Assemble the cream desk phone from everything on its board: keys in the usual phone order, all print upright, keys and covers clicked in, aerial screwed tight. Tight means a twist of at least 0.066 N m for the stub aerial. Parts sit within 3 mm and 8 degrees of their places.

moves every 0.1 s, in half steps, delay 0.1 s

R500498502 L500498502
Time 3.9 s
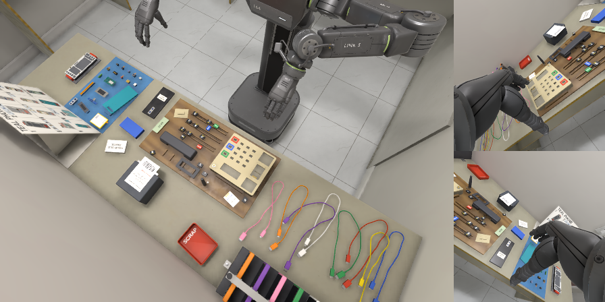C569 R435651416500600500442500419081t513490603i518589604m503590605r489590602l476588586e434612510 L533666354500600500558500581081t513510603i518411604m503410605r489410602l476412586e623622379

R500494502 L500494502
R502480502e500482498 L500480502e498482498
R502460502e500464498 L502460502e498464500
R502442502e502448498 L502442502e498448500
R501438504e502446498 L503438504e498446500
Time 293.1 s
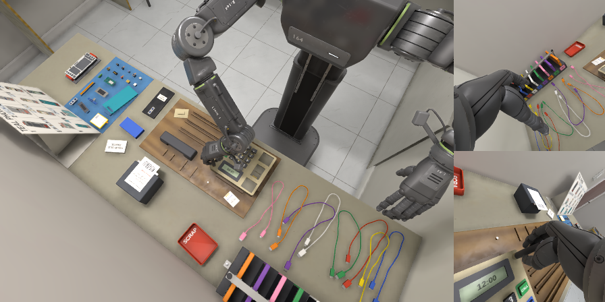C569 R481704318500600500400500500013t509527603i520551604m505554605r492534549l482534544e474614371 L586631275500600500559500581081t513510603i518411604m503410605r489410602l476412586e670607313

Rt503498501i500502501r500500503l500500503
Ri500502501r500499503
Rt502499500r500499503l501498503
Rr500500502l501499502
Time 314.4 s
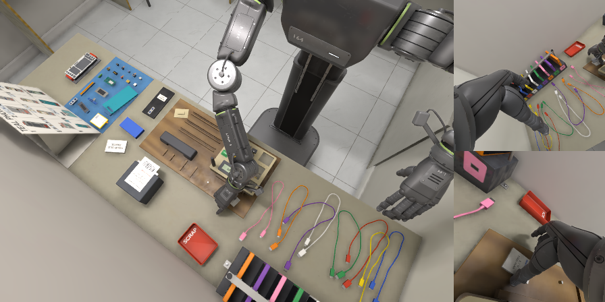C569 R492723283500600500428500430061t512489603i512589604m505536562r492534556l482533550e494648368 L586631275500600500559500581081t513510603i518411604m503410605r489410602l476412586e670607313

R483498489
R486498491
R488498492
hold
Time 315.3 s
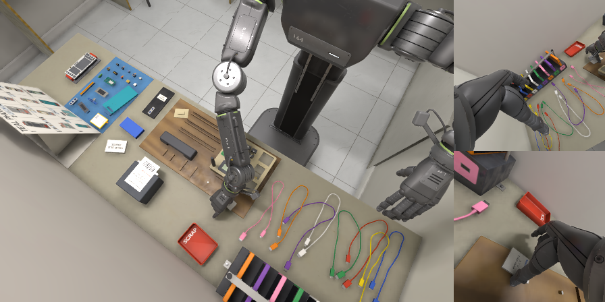C569 R489723280500600500428500430061t512489603i512589604m505536562r492534556l482533550e498647365 L586631275500600500559500581081t513510603i518411604m503410605r489410602l476412586e670607313

R506472511t500513494i500488496
R506472509500498500500t500513487i500490491
R509472514t500511489i500492488
R517472521500496500500t500504493i501493489
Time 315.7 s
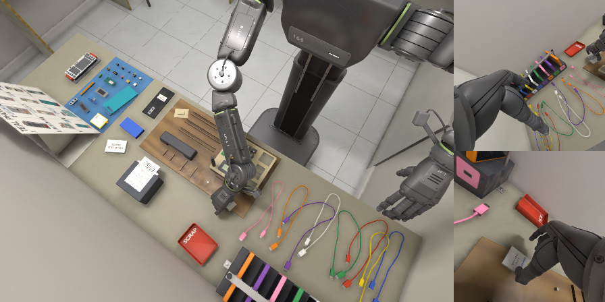C569 R490719281500600500428500430038t513505598i513574602m505536562r492534556l482533550e494646367 L586631275500600500559500581081t513510603i518411604m503410605r489410602l476412586e670607313

R517484525500496500500t500502497i500497494
R517496525500496498500t500499500i500500499
R512502518t500503499i500499500m500500499r500500499l500500499
Rt500501499i500498499m500501500r500501500
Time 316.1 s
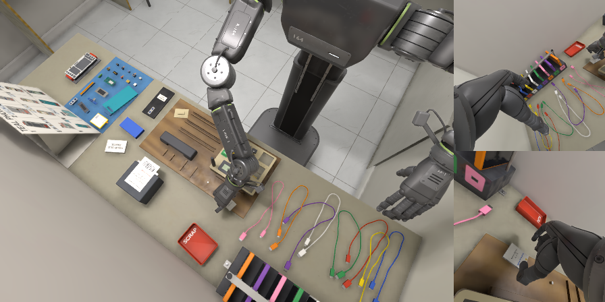C569 R493716284500600500430499429031t513510591i513569592m505536562r492534556l482533550e489645369 L586631275500600500559500581081t513510603i518411604m503410605r489410602l476412586e670607313

Rt500502499i500497498m500500499r500500499
Rt500499500i500500499m500500501r500500501
Rl501500500
Rt500499500
R498508502
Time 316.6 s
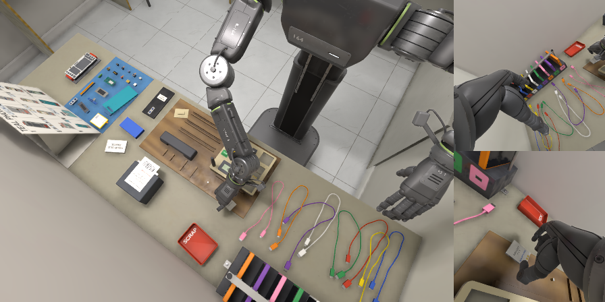C569 R494717285500600500430500428029t513511590i513568591m505537562r492534556l482533550e488646370 L586631275500600500559500581081t513510603i518411604m503410605r489410602l476412586e670607313

R496526499500502502500
R496540499
R498542498
R500534502500500500500e527510490
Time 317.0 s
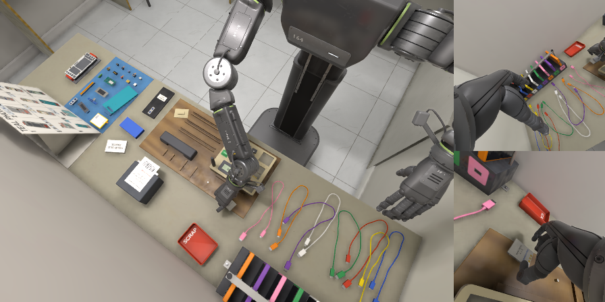C569 R493721284500600500430500429029t513511591i513568591m505537563r492534556l482533550e491647369 L586631275500600500559500581081t513510603i518411604m503410605r489410602l476412586e670607313

R500524502
Rt500505500i500495501
hold
R501500504i501495500
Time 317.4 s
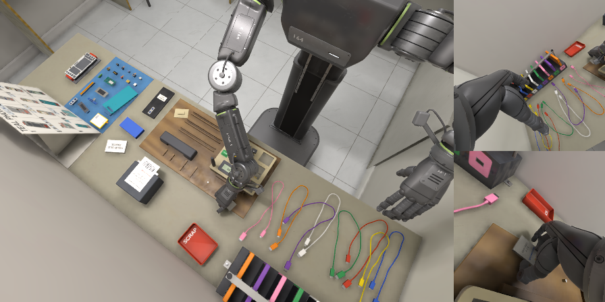C569 R493725284500600500430500429026t513513591i513566592m505537563r492534556l482533550e494649368 L586631275500600500559500581081t513510603i518411604m503410605r489410602l476412586e670607313

R501500504t501503500i501495500
Ri501495500
Ri500495500
Rt500499500i500498499m500500499r500500499
Rt500502499i501496498m500500497r500500497l500500498
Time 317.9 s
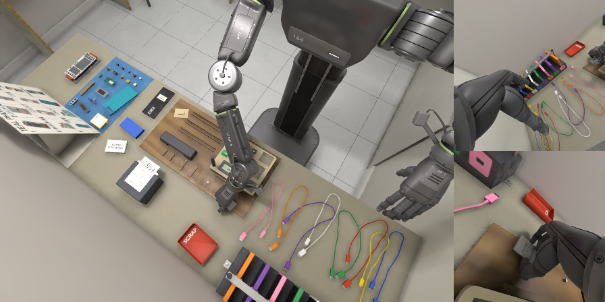C569 R494726284500600500430500429020t514516591i514560592m505537563r492534556l482533550e494649368 L586631275500600500559500581081t513510603i518411604m503410605r489410602l476412586e670607313

R500496502i501497498
R500492502t500505499i501495499m500500497l500500498
R498482502m500500497r500500498l500500498
R499470504r500500498
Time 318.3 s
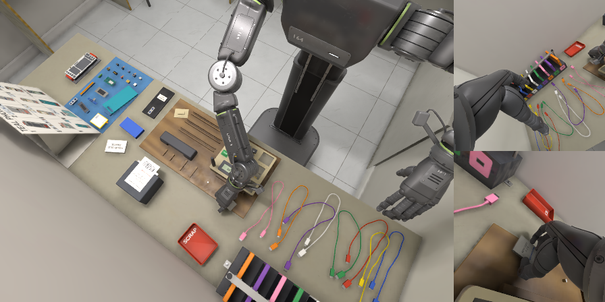C569 R494725284500600500430500429019t514517591i514560591m505537559r492534553l482533548e494649368 L586631275500600500559500581081t513510603i518411604m503410605r489410602l476412586e670607313

R502458508500490500500m500500497r500500498l501501498
R508452511500470500500
R519450523500446500500m500500498r500500498l500501498
R534452538500422500500e419462541
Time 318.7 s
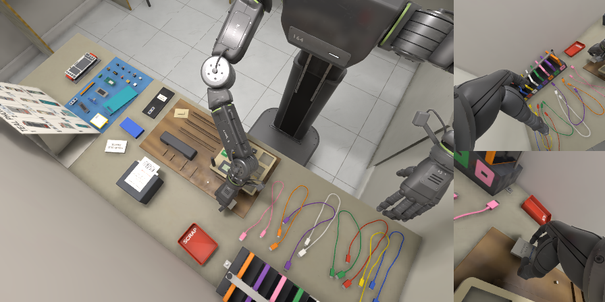C569 R494719285499600500437500423019t514517591i514560592m505537556r492534551l483534545e489646370 L586631275500600500559500581081t513510603i518411604m503410605r489410602l476412586e670607313

R550458553500404498500e416456546
R560466563502394498500m500501499r500501499l500501499
R567476570502388498500
R570484571502386500500
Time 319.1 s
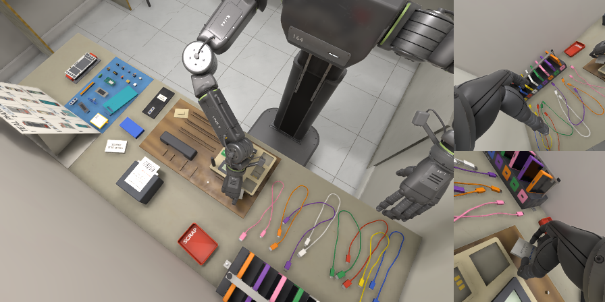C569 R501713291499600500477500403019t514517591i514560592m505537555r492534549l482534544e476640377 L586631275500600500559500581081t513510603i518411604m503410605r489410602l476412586e670607313

R572490573500388498500e471432500
R570494571500390498500r499501499e488426480
R563500567500396498500e498446480
R555506558500406498500
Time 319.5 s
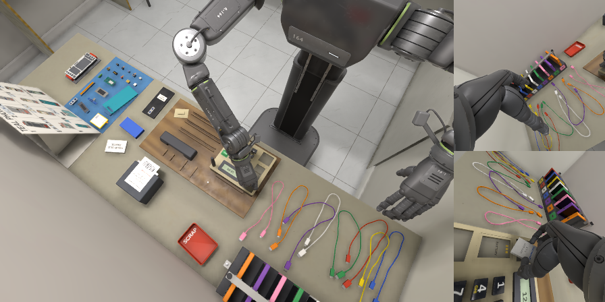C569 R515711304499600500547501412019t514517591i514560592m505538554r491535548l482535544e470630379 L586631275500600500559500581081t513510603i518411604m503410605r489410602l476412586e670607313

R544510546500422498500
R533516532500444498500
R519518521500464498500
hold
